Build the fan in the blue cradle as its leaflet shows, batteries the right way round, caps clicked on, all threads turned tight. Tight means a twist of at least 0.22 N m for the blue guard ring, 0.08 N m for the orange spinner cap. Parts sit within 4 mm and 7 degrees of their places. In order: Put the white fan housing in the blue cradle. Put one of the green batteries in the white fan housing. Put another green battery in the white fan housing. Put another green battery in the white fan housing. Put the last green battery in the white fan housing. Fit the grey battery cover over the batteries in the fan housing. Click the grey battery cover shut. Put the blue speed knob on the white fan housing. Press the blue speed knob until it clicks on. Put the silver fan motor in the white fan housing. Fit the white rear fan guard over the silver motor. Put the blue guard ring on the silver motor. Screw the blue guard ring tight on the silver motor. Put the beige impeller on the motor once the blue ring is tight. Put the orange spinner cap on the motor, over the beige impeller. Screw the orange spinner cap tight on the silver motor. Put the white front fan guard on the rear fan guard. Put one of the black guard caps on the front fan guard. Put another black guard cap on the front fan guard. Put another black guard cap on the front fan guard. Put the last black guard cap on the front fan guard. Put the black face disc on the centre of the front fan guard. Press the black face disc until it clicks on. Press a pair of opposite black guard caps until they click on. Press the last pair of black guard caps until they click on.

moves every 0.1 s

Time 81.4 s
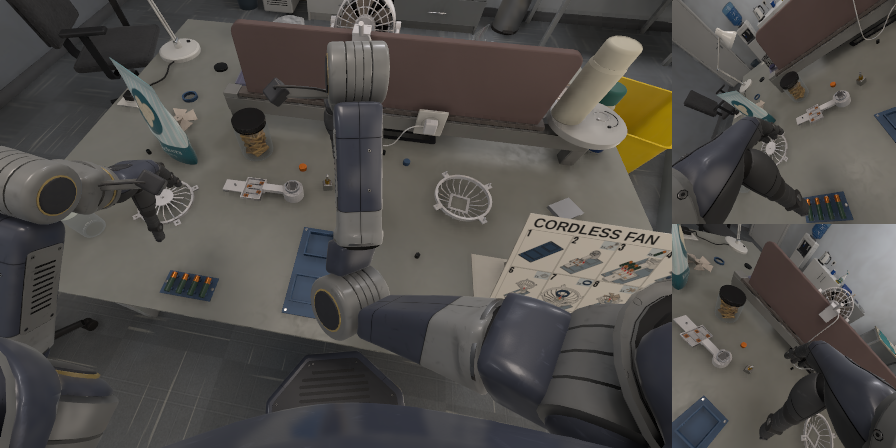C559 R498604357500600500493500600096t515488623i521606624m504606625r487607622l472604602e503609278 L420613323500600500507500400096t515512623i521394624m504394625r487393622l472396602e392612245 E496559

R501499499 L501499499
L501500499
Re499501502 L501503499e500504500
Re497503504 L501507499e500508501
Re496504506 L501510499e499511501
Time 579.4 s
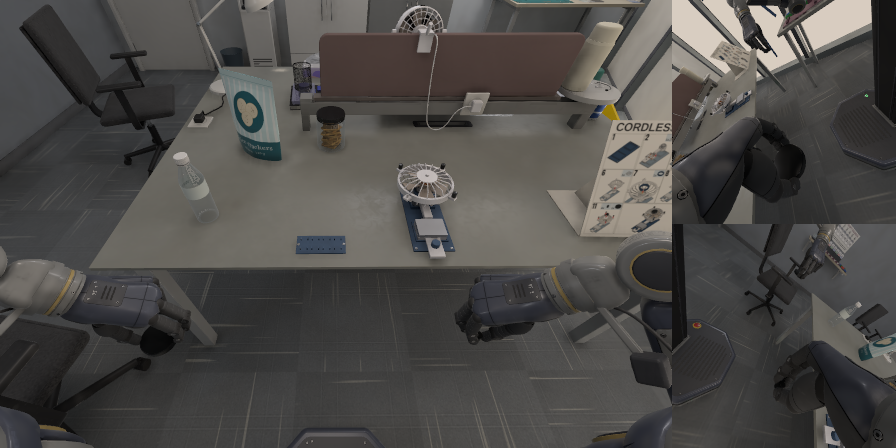C548 R555619294500600500401500517004t515535625i523554625m506555626r490543556l478542551e607612236 L426619293500600500402500482050t515486624i523421626m507421626r490457556l478459551e374572220 E500548

B549458501
B547460500
B545462500
B542465500
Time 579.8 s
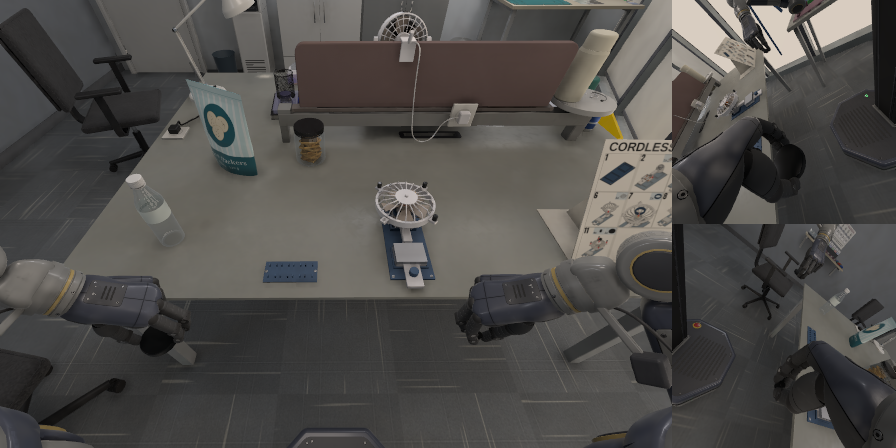C548 R555619294500600500401500517004t515535625i523554625m506555626r490543556l478542551e607612236 L426619293500600500402500482050t515486624i523421626m507421626r490457556l478459551e373572220 E500548

Rm500497498 B539467500
B536470500
B533472501
B529475501
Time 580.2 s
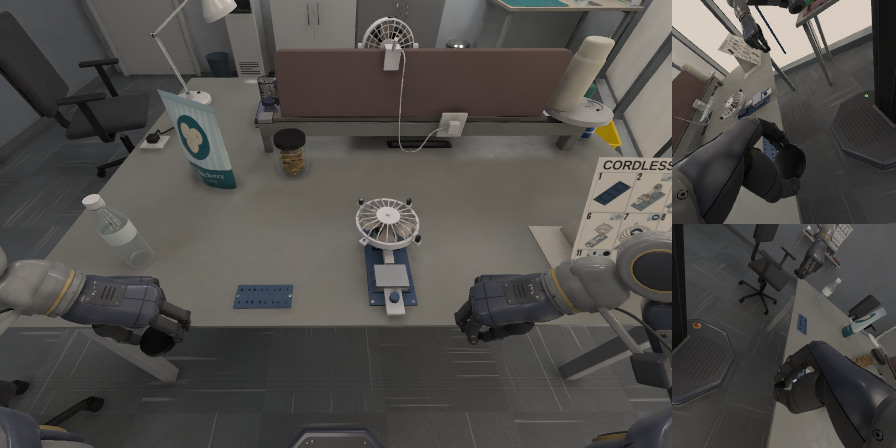C548 R555619293500600500401500517004t515535625i523554625m506554625r490543556l478542551e607612236 L426619293500600500402500482050t515486624i523421626m507421626r490457556l478459551e373572220 E500548

B526478500
B523481500
B519484500
B515487500
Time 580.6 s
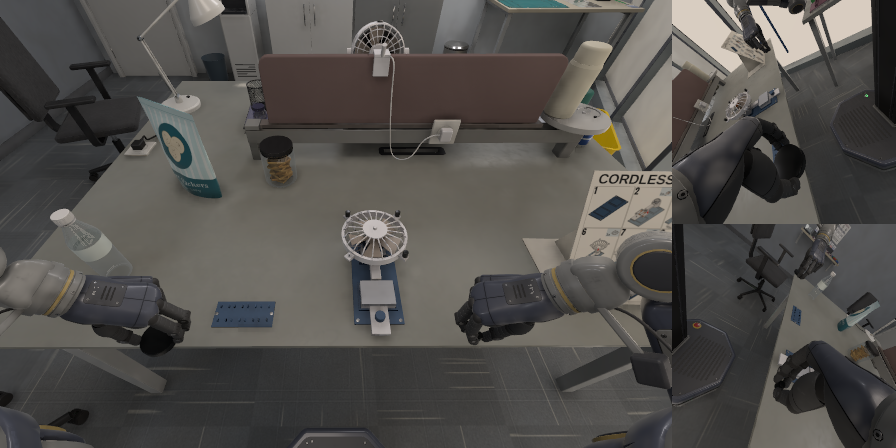C548 R555619293500600500401500517004t515535625i523554625m506554625r490543556l478542551e606612236 L426619293500600500402500482050t515486624i523421626m507421626r490457556l478459551e373572219 E500548

B511491500
Lt502485498i500508499m499507498 B506494500
B502498500
hold
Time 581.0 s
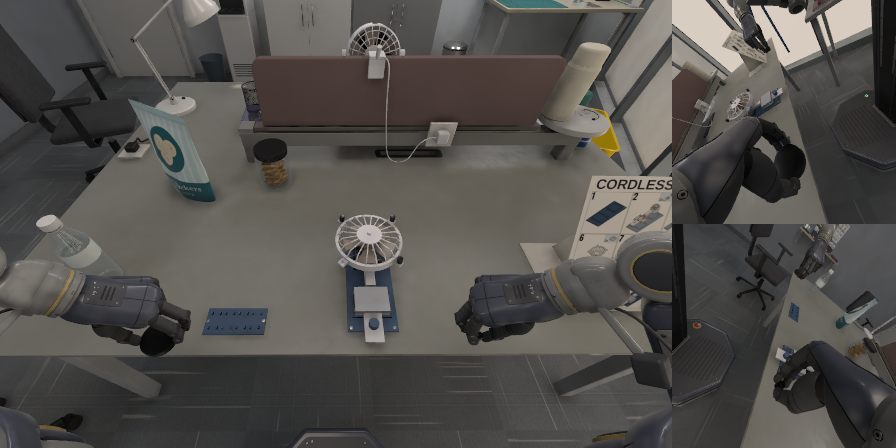C548 R555619293500600500401500517004t515535625i523554625m506554625r490543556l478542551e606612236 L426619293500600500402500482049t515486624i524421626m506421625r490457556l478459551e373572219 E500548

hold
hold
hold
hold
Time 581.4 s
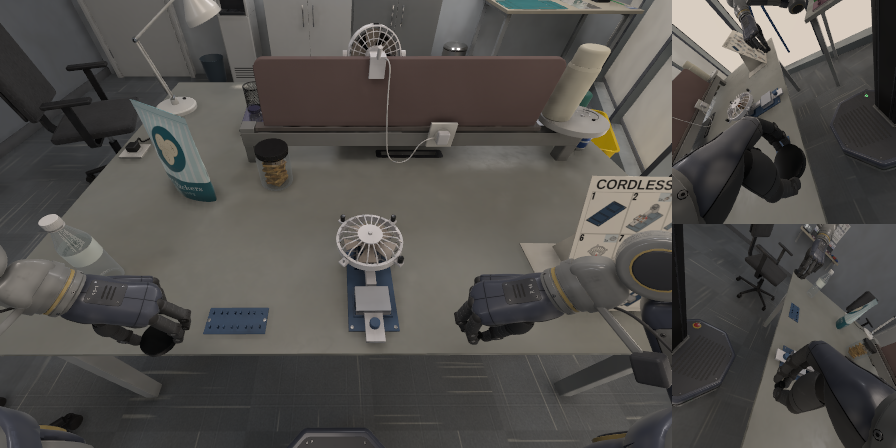C548 R555619294500600500401500517004t515535625i523554625m506554625r490543556l478542551e607612237 L426619293500600500402500482049t515486624i524421626m506422625r490457556l478459551e374572220 E500548

hold
hold
R484497513500502500500
R468495528500504500500
